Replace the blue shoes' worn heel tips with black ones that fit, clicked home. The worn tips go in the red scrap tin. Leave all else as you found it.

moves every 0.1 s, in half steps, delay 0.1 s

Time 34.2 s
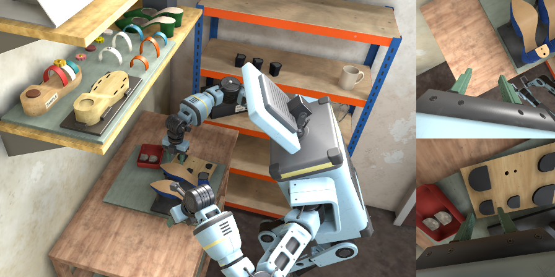C542 R481812557500600500592500461051e538744607 L489777449468591528581511558060e549762381

hold
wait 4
R504498499
hold
R502498500
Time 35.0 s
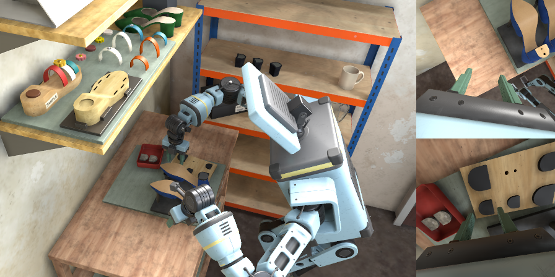C542 R481812557500600500592500461051e538744607 L489777449468591528581511558060e549762381

hold
hold
R500508502
R500518502
R500528502
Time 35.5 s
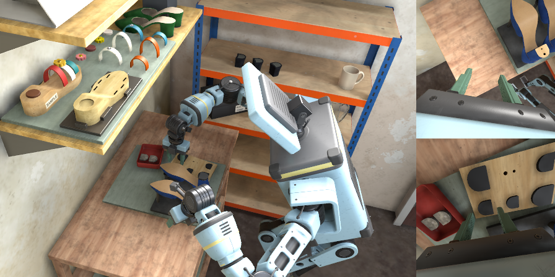C542 R481812557500600500592500461051e538745607 L489777449468591528581511558060e549762381

R500530502
R500524500
R500514500500500500471
R500506500
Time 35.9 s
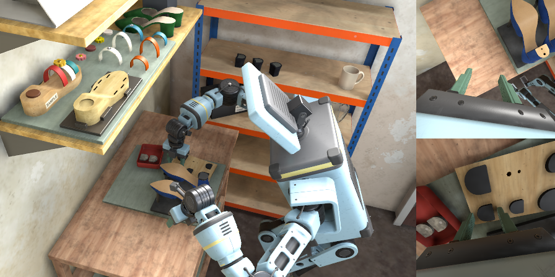C542 R482817557500600500592500461051e537748607 L489777449468591528581511558060e549762381

hold
hold
hold
R500496500
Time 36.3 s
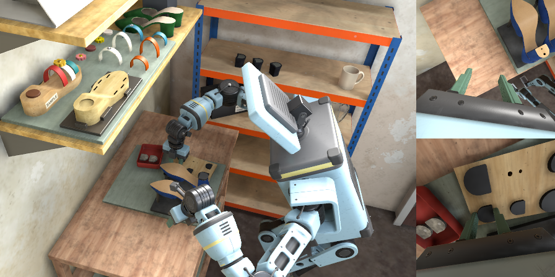C542 R482819557500600500592500461035e537748607 L489777449468591528581511558060e549762381

R500488500
R502474498500496500500
R503460493500488500500
R507442483500472500500
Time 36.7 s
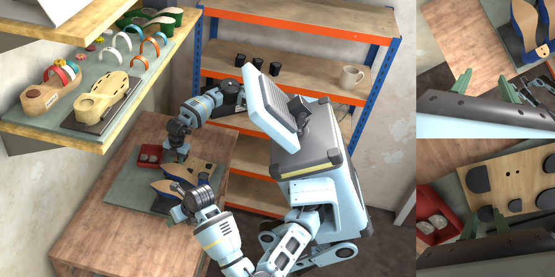C542 R482815557500600500593500464035e538747607 L489777449468591528581511558060e549762381

R512430472500456500500
R517424463500440500500
R520422457500428500500
R519426455500422500500
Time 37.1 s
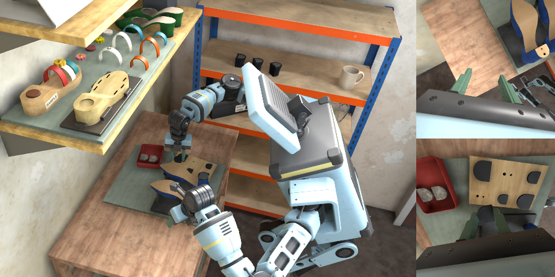C542 R484799550500600500600500501035e538740606 L489777449468591528581511558060e549762381

R519434455500422500500e498466474
R521450452500422500500
R521466454500422500500
R521482454500422500500
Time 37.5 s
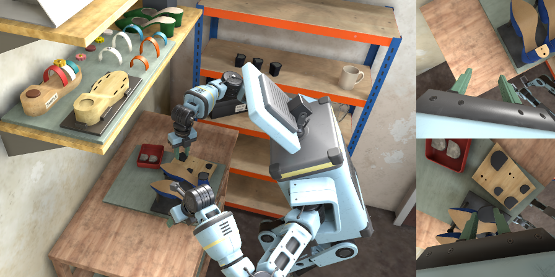C542 R489786540500600500582500558035e537733600 L489777449468591528581511558060e549762381

R521490452500422500500
R521496452500422500500
R519498455500422502500
R519498455498422502500
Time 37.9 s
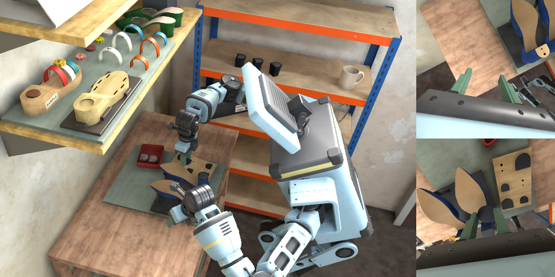C542 R493784529500600500535500594035e535733594 L489777449468591528581511558060e550762381

R519498455500422500500
R521496454500422500500
R521498454500422500500
R521498454500422500500
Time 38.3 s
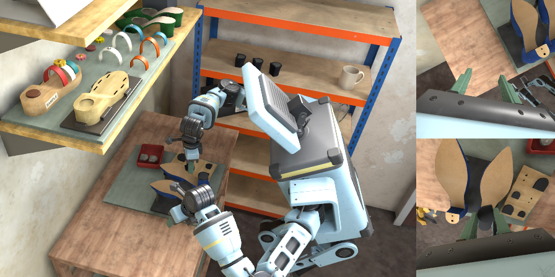C542 R497783520500600500483500599035e533735587 L489777449468591528581511558060e550762381

R519498453498422500500
R519498453498422502500e497500466
R521498454500424502500e499496464
R520498457500430500500
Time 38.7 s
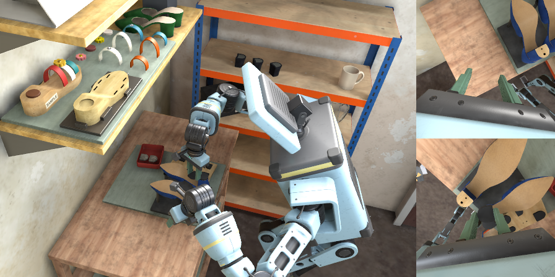C542 R502783509500600500425500566035e532735580 L489777449468591528581511558060e550762381

R518502461500438500500
R514506470500454500500
R511508478498472500500
R506508485498486500500
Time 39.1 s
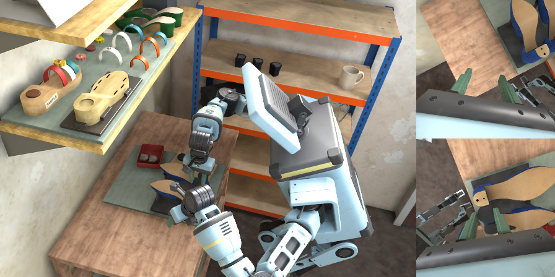C542 R505783501500600500405500530035e532736572 L489777449468591528581511558060e550762381

R503508493500496500500
hold
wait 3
R500500498
hold
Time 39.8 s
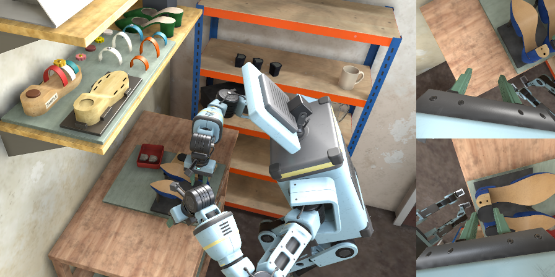C542 R506784499500600500404500527035e532737571 L489777449468591528581511558060e550762381

R500500500
hold
R500500500
R499502496
R498506490
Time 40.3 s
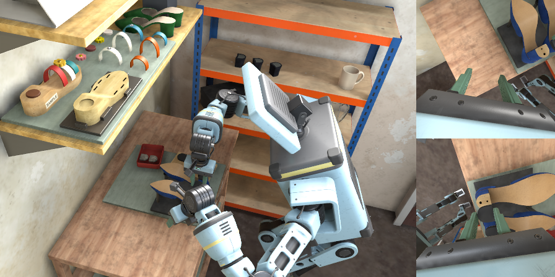C542 R506784499500600500404500527035e532737571 L489777449468591528581511558060e550762381

R500512484
R499516480502500500500
R498518484
R498518490
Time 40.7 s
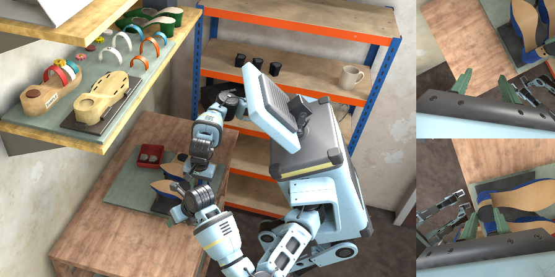C542 R506787496500600500404500527035e532738567 L489777449468591528581511558060e550762381

R499518496
R500520500
R500522500
R500524498
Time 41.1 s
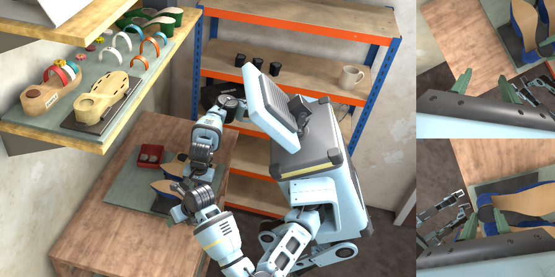C542 R505791495500600501404500527036e531740566 L489776449468591528581511558060e550762381

R500532498
R502538498
hold
R502524498
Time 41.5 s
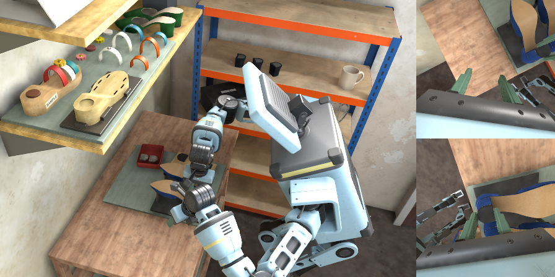C542 R505793495499600501404499527036e531741566 L489777450468591528581511558060e550762381

R502516498
R502506498
R502500498
R502496498
R502494498
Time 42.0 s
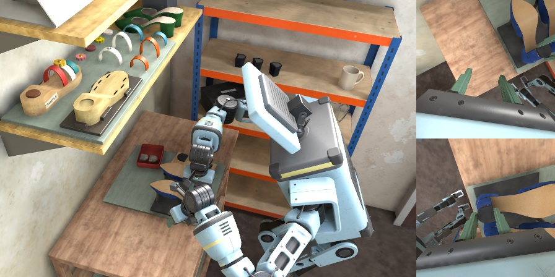C542 R505793495499600501404499527036e531741566 L489777449468591528581511558060e550762381

hold
hold
R500500500500500500500
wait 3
R500500500500500500517
hold
hold
